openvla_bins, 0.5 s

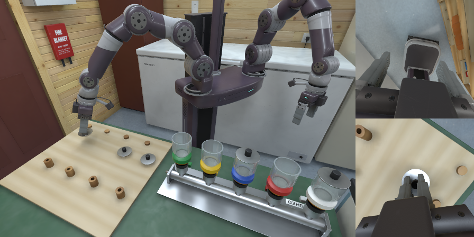R -397 42 787, -31 85 42, -32 -51 80, 14. L 540 -4 803, 2 84 55, -86 29 -42, 94. Base. Camera 537, -2 -84 -54

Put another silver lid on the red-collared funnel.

221 110 60 127 80 94 1 128 128 128 128 128 128 255 128 128 128
